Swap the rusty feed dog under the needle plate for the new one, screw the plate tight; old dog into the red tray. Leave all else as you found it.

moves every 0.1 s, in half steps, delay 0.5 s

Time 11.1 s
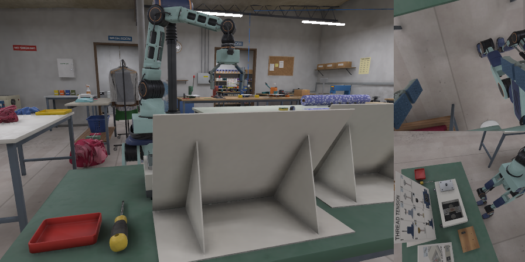C512 R540506544500600500404500471138e456418565

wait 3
Re496500488
hold
Re496502482
hold
Re495502479
Re494504475
Re494504470
Re494504468
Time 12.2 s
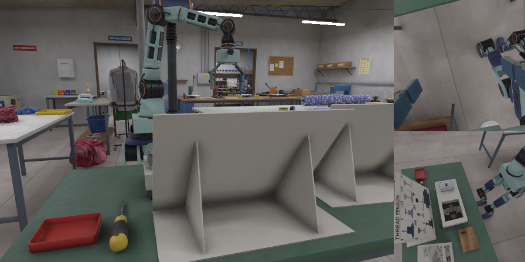C512 R540506544500600500404500471138e455418563

Re494506464
Re494510458
Re494514451
R498502499e493514447
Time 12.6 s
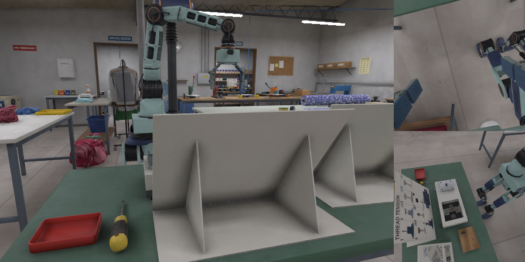C512 R540506544500600500404500471138e455419559

R486504491e485506471
R469506479e472496501
R447510464500502500500e453496502
R430514452e435504481
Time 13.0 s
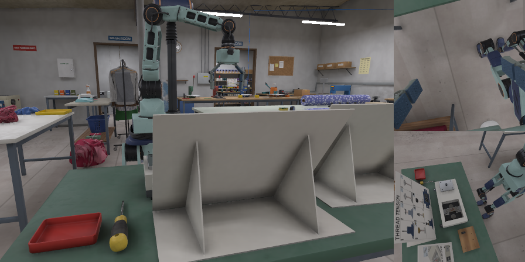C512 R539506544500600500404500471138e453420551

R416518443500502500500e420512468
R404520434500502500500e408520465
R396522429499504502500e405520479
R390522427499504502500e405524488
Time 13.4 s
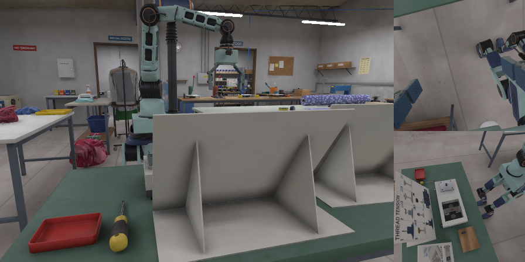C512 R536506542500600500404500471138e450421546

R390522427499504502500
R392522428499504502500
R393524426
R394524427499504502500
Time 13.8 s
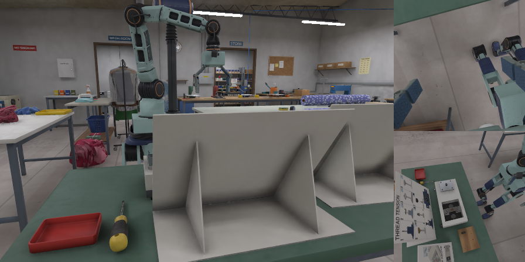C512 R519510530502600500404501473138e432424540

R391524425497506503500
R393524426e434536513
R393524426499504502500e437540510
R393524426499506502500e445536512
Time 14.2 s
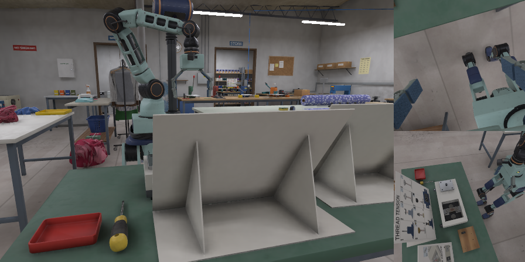C512 R496515514502600499403502475138e410431538

R393524426497508501500e453534513
R393526426497508501500e457532513
R391526425497508501500e462532510
R391526425496512501500e466532507
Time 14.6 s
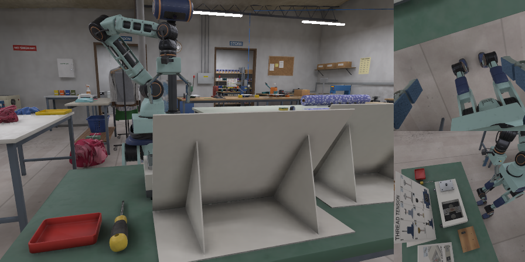C512 R472520498502600498403502478138e393439540

R394526427494516500500e470530506
R398526430492524499500e475526510
R409522440491528497500e479522512
R434516460492524497500e485514512
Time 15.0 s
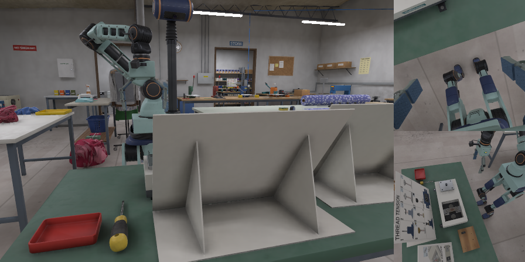C512 R450525482503600498402503482138e382448542

R460510475494516500500
hold
hold
hold
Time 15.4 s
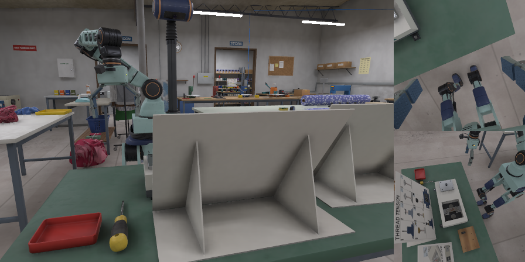C512 R424531465505600493400504497138e373456545

hold
B502500503
B509498513
B520497528
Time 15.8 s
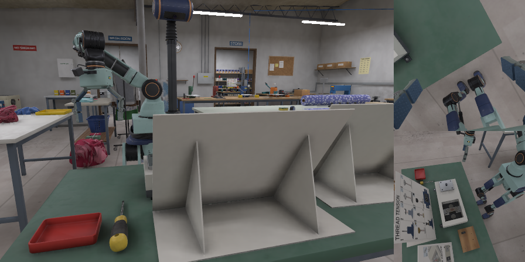C512 R417532461505599489400506506138e372457546

R500502496 B531495543
B540494555
B547494565
B550494570
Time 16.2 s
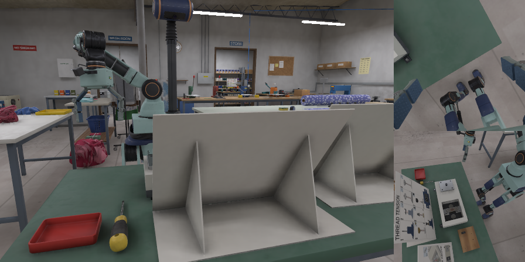C512 R417532460505599489400505506138e373457545

B550494571
B550494570
B546494565
B538495554
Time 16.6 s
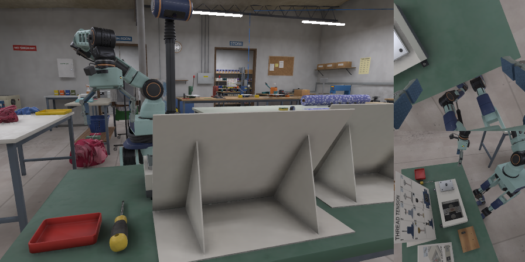C512 R433532446506599489400506494138e379457526

B529496542
B518497527
B508499513
hold
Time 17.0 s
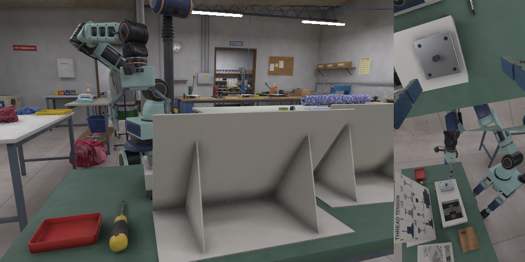C512 R467532426508599491404505473138e397457492

hold
hold
hold
hold
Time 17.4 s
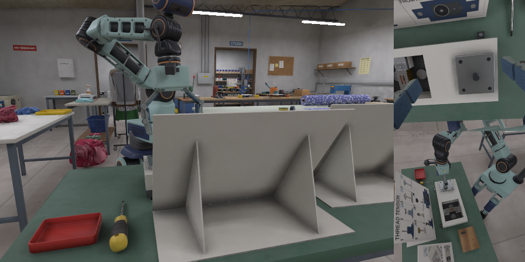C512 R490533418509599492408505461138e412457474

R490502484500500500460
R478506460500502500460
R459512431499504499460e495526483
R444518409499506499460e492536477
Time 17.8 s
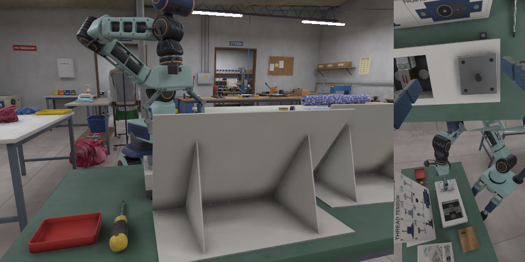C512 R490532418509599492408505460138e412457474

R429522399497508497460e492540477
R422522398497508497460e492542477
R422522398497510497460e499544473
R426524396497510497471e509544466
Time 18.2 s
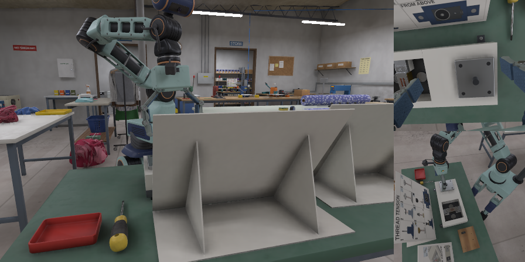C512 R487533412509599492408505461126e411460472

R442526392497510497500e527548455
R459524393497510497500
R481520416499508499500
R496512443497504500500
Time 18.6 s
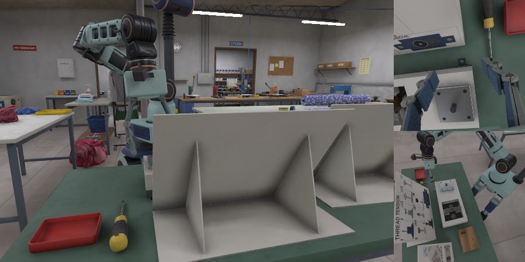C512 R471538391511599491406508466069e410469466

R501504472496502501500
hold
hold
hold
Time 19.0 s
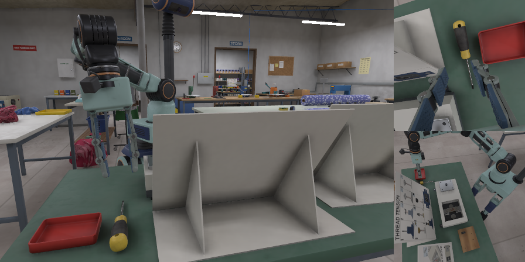C512 R461542371514599491404511472047e416477458

R503508497
R503522494
R507544490
R510558490e503532489
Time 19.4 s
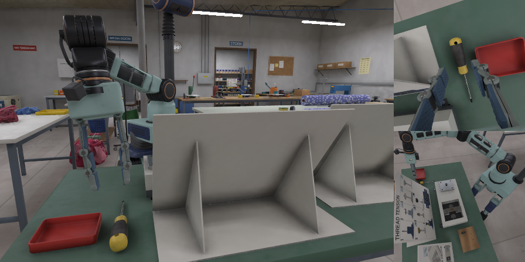C512 R460544363514599490404510474047e422480454

R513568490500502500500e503536489
R512566489e505538487
R510560490
R507550493
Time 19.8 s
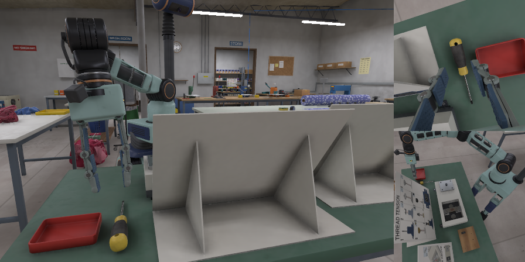C512 R461547363513598489404510474047e422482453

R504538496
R504532496
R503522497
R501514499
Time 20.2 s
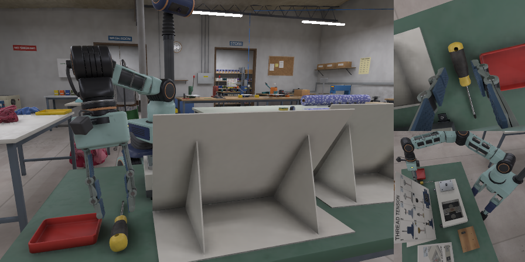C512 R463560361513599489404510475047e423489451

hold
hold
R500500500500500500460
R500500500500500500460
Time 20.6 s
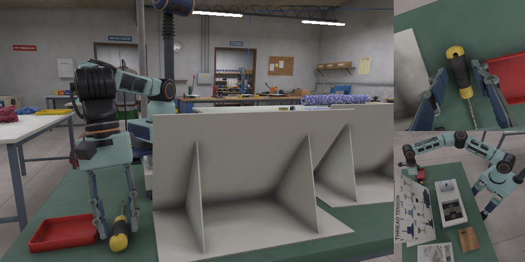C512 R464569359513599489404510475047e424493449

R500500500500500500460
R500500500500500500462
hold
hold
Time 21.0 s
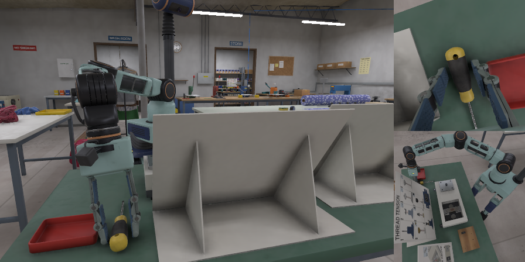C512 R464571359513599489404510475047e425494449

hold
hold
R500492500
R499482501
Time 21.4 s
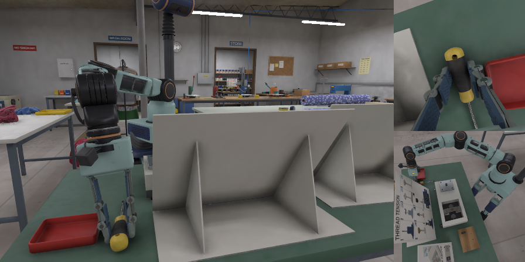C512 R464571359513599489404510475032e425494449

R491464503501506499500
R483450505503516497500
R461436515507534496500e481468515
R439428525513556496500e473462523
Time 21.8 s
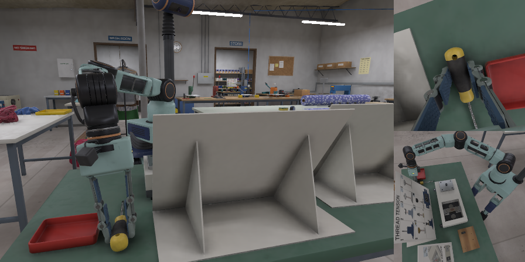C512 R464570359513598489404510475031e425494449

R421428536516576496500e465454530
R418436545518590496500e465450536
R422452552518598499500e467452537
R431470558520602503500e469456540
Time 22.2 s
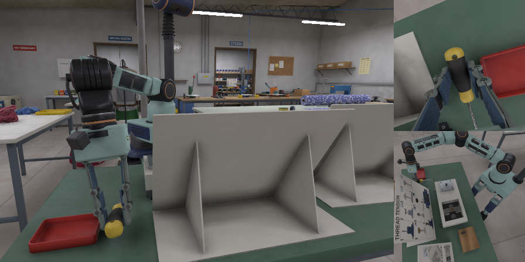C512 R462562360514598489402512484031e424490450

R440492568518606508500e469454543
R451512574514604512500e473452545
R461538581511602517500e482452545
R471554583507598519500e492454538
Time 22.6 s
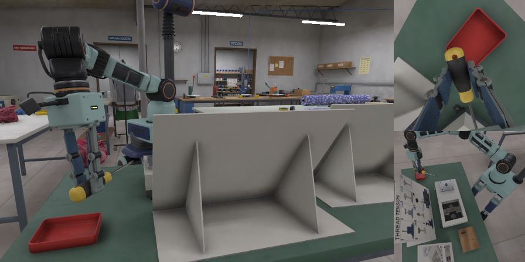C512 R445548368511599493411513543031e416480457

R480566577502584520500e501462527
R487568562501564518500e505478511
R495564538500538511500e503500497
R498554518500518506500
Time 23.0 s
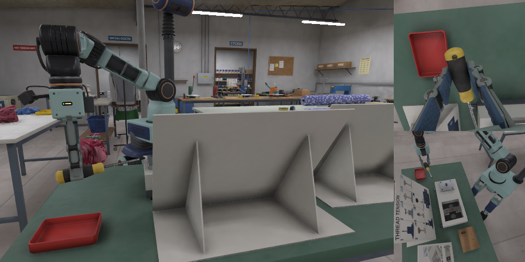C512 R432549385499600499476500597031e408467469

R500544508
R500530500500502500500
R501518499
R500512500
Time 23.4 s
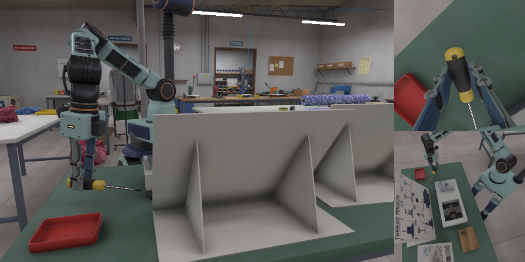C512 R429562398488599503522500597031e408462473

hold
R500508500500500500500
hold
hold
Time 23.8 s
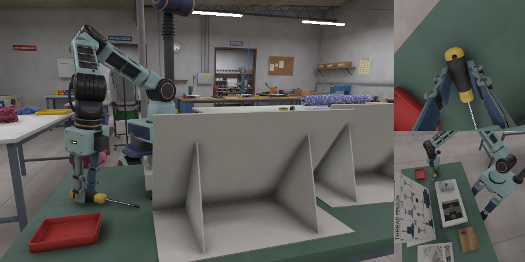C512 R429571400486599504528500596031e409464471

R501504499
R501502499500500500519
R500500500
hold
R500500500
hold
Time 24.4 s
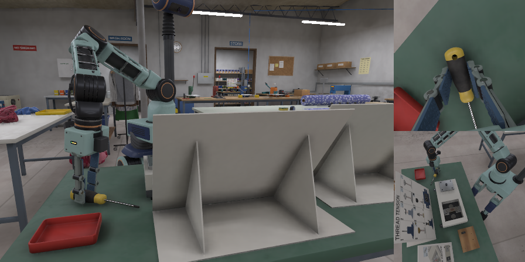C512 R429571400487599503528500596031e408464471

hold
hold
hold
hold
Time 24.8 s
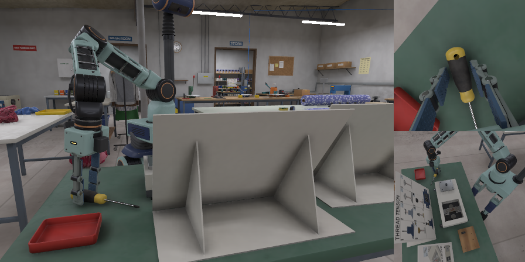C512 R429571399487599503528500596049e408464471

R500498500499500496500
R500496500497500489500
R497498503492500474500e451516536
R494498503490500460500
R493498504486500447500
R494500500482500440500e405578577
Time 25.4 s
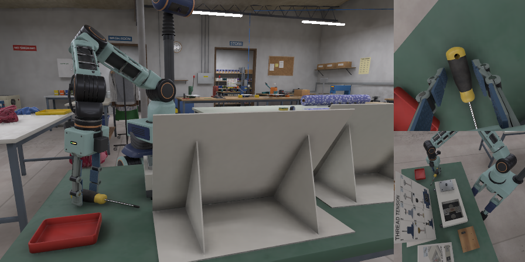C512 R429571399488599503528500596051e408464471

R493502501482500437500
R493504501483500439500
R494504500484500443500e443620559
R497506500486500450500
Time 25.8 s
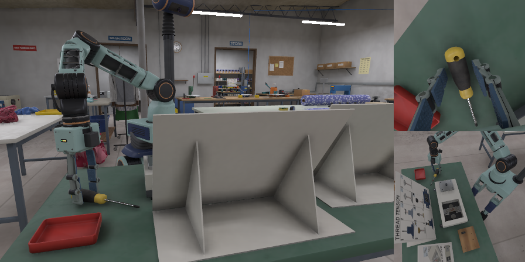C512 R428570400509600498527500596050e399467478

R499506501491500467500
R500506500495500483460
R500502500497500494460
R500502500500500497460
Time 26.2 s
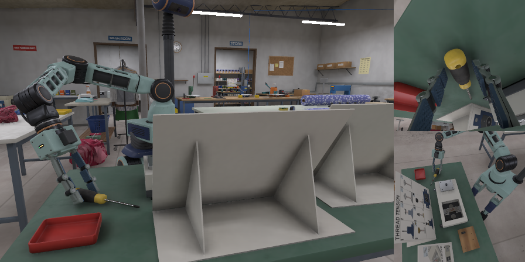C512 R427571400555582484527500596050e379493496

R500502500500500500462
hold
hold
hold
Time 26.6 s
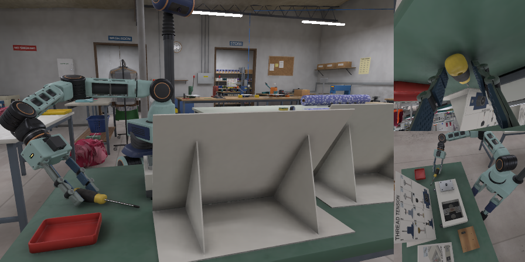C512 R426571400568571480527500596044e376503500

hold
R500494500
R500482500500500503500
R494450503495498515500
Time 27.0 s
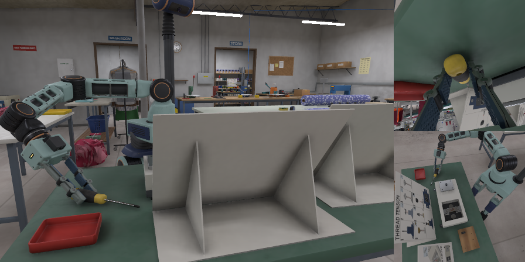C512 R426571400568571480527501596032e376503500

R490422507488494531500e504412521
R491394511482490548500e518370527
R497382514482484559500e539342529
R512380519483482566500e564330524
R526388522484480570500e587334522
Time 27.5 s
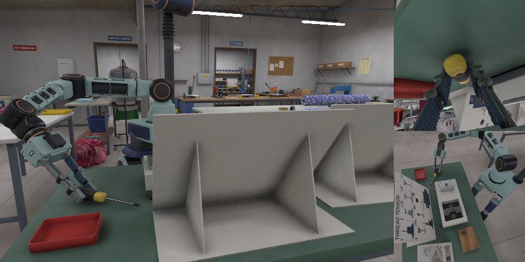C512 R426569400566572480527501596032e376502500

R543406525487480570500e607346514
R554424528490478570500e624364506
R566442529494478572500e642382495
R573462530497480572500e650406481
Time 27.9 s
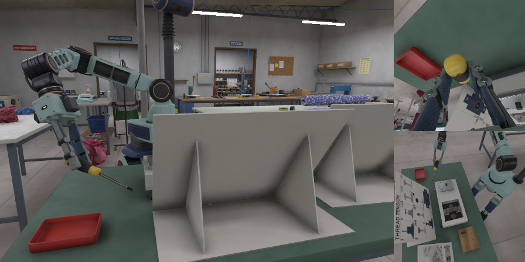C512 R425546403537589474514522596032e380475506

R566486529500484564500e623444463
R557502525501488554500e590474450
R553512524502488548500e575494434
R552524523503490544500e564512420
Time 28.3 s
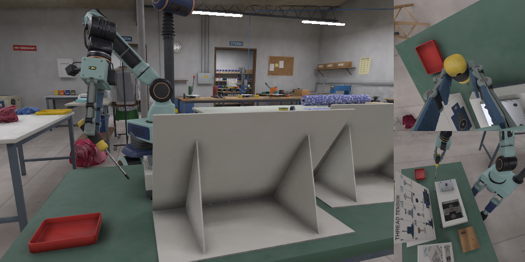C512 R435527409490594467483531594032e403441509

R549536522505490543500e559532400
R541542517505492537500
R528544512504494524500
R517540509502498514500
